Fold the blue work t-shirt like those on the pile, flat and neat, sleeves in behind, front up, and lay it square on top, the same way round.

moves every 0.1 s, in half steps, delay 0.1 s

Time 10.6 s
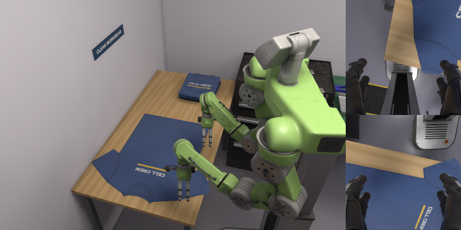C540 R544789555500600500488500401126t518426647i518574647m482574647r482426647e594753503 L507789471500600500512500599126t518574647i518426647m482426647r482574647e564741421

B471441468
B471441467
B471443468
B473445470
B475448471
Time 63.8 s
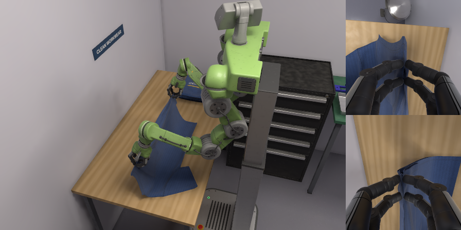C540 R492778636467594511589534470001t518489645i518506643m482507644r482491644e566754586 L445777493467594511411466531001t518509644i518493644m482493644r482509645e535752489

R498502502e500490500 L498502500e500490500
R493504503e495490503 L493506503e494490501
R487508504500500498500e488496508 L487508504498500498500e484496499
R483512505499500496500e481502513 L483512505499500496500e478502500
R478514508499500496500 L476514508499500496500e475502502
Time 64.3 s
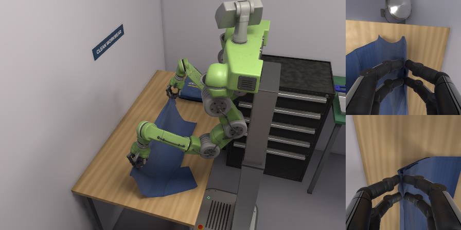C540 R489780637469595510589533469001t518490645i518506643m482507644r482491644e564753588 L442779494469595510411468531001t518509644i518493644m482493644r482509645e532750489

R474518510499500496500e486500508 L472518509499500496500e469504501
R470522511499500496500e472500520 L470522511499500496500e480500501
R468524511499502496500e481502513 L468524511499500496500e463500502
R466526510499502494500e466500520 L466526510499500496500e475502502
R465526512497500493500 L466526510497500495500
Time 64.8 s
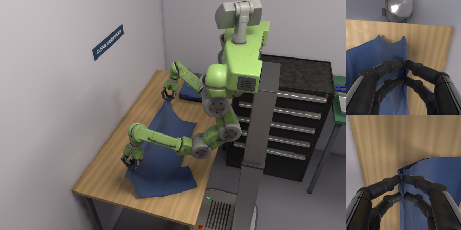C540 R480787640474596509591527468001t518490645i518506643m482507644r482491644e556752593 L433786497474596509409472532001t518509644i518493644m482493644r482509645e522750490

R467526513497500495500 L466528510497500493500
R468528511499500496500 L466528510499500496500
R468528511499500494500 L470528511499500496500
R470528511499502496500 L470528511499500496500
R472530511499502496500 L470528511499500496500
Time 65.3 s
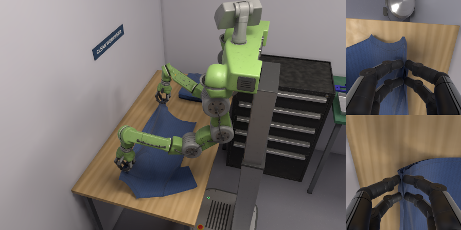C540 R471795643480598507592521468001t518490645i518506643m482507644r482491644e547752598 L423795500480598507408479532001t518509644i518493644m482493644r482509645e512749491

R472532509499500496500 L470530509499500496500
R470530509499500496500 L470532509499500496500
R470532509499500496500 L470532509499500496500
R472532511499500496500 L470532509498500498500
R472532509499500496500 L472532509496500497500
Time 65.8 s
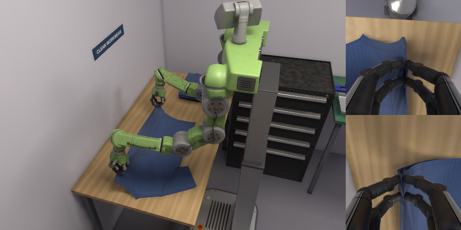C540 R462804646485599505593516467001t518490644i518506643m482508644r482491644e538750603 L414804503485599506407484533001t518509644i518492644m482493644r482508645e501748493

R474532510499500496500 L474534510497500495500
R474534510 L474534510499500496500
R474534508499500496500 L474534508499500496500
R474534508499500494500 L474534508499500496500
R474534510499500496500 L474534508499500496500
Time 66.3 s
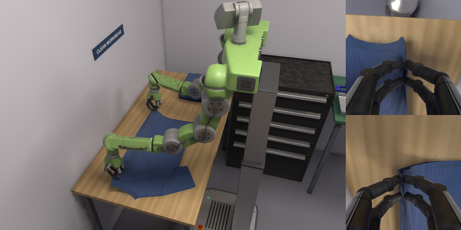C540 R454815648490599503594510467001t518490644i518506643m482508644r482491644e527745608 L407814506490599503406490533001t518509644i518492644m482493644r482508645e489744495

R478536510499500496500i500462471 L476536508499500496500
R481532507499500496500m500461470 L478532508497500495500
R483528505499500496500 L483528507497500495500i500540470
R487524506499500496500 L485524504
R491518505e455448523 L489520502500498498500
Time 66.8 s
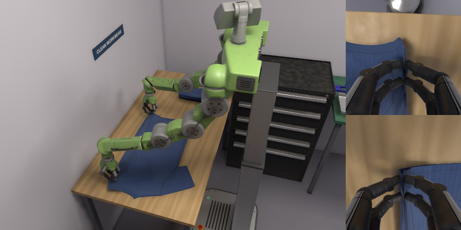C540 R448824650496600501594504467001t518490644i518506643m482508644r482492644e516737614 L400824508495600501406495533001t518509644i518492644m482493644r482508644e477737497

R493512503500500498500 L494512501
R496506499 L498506502500500500500
R500502498 L502504500
hold
R506494499 L506496499500500500500
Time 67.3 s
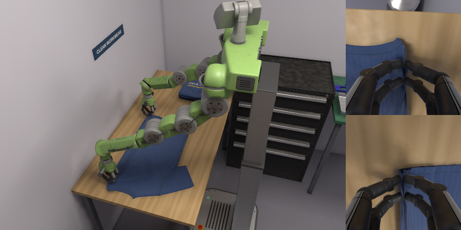C540 R446827651497600501594504467001t518490644i518506643m482508644r482492644e509728617 L399827508496600501406496533001t518509644i518492644m482493644r482508644e471732498

hold
hold
hold
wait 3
L506494499
hold
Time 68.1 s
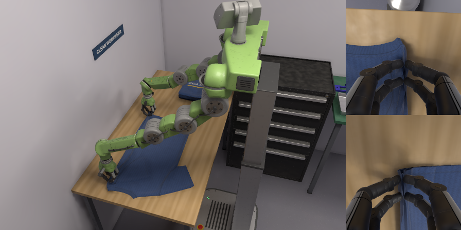C540 R447827651497600501594504467001t518490644i518506643m482508644r482492644e510729617 L399827509497600501406496533001t518509644i518492644m482493644r482508644e472732498

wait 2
Rt500526484i500466475m500464474r500536475 Lt500475485i500536474m500535475r500463474
Rt500512494i500483491m500482490r500518490 Lt500489494i500518489m500517490r500481489
Rt500494500i500507501m500506500r500495500 Lt500507501i500494500m500494501r500505500
Rt500487502i500516503m500515502r500486502 Lt500514503i500485503m500484503r500514502
Rt500486502i500519503m500517502r500484502 Lt500515503i500483503m500482503r500516502
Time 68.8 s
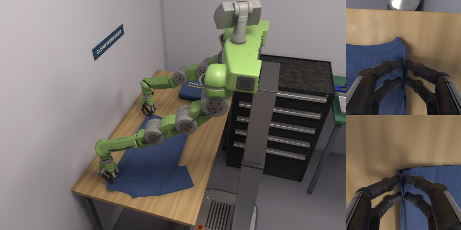C540 R447827651497600501594504467010t518485645i518511644m482512644r482488644e510729617 L399826509497600501406496533010t518514645i518488644m482488645r482512645e472732498

Rt500490502i500514502 Lm500486502
Rt500497501i500505501m500505501r500495501 Lt500503500i500495500m500495500r500505500
Rt500501500 Lr500501500
Rt500497500i500504500m500504500r500496500 Lt500504500i500496500m500496500r500504500
Rm500504500r500496500 Lm500496500
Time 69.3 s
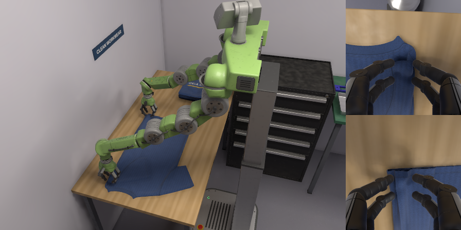C540 R447827651497600501594504467032t518476647i518524647m482524646r482476646e510729617 L399826509497600501406496533033t518524647i518476646m482476646r482524646e472732498

hold
hold
Rt500495500i500505500m500505500r500495500 Lt500504500i500495500m500495500r500505500
Rt500494500i500505500m500505500r500495500 Lt500505500i500495500m500495500r500506500
Rr500495500 Li500495500r500505500
hold
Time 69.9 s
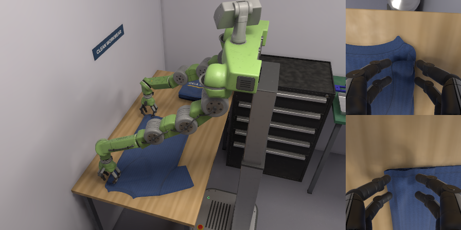C540 R447827651497600501594504467047t518468647i518531646m482531646r482469646e510729617 L399826509497600501406496533047t518532647i518469647m482469646r482531646e472732498

hold
Ri500501500
Rt500495500i500506500m500506500r500495500 Lt500505500i500495500m500494500r500505500
hold
hold
Ri500502500 Lm500498500
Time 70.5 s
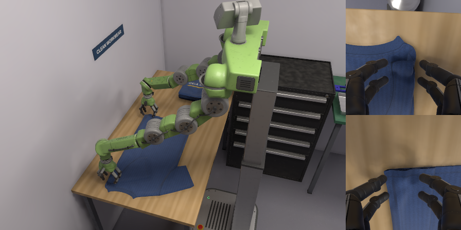C540 R447827651497600501594504467059t518462647i518538646m482538646r482463646e510729617 L399826509497600501406496533059t518537647i518463647m482462646r482537646e472732498

hold
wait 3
R507494497 L504494499
R507490497 L506490499
R507484497 L507484497
R509476497 L509478497
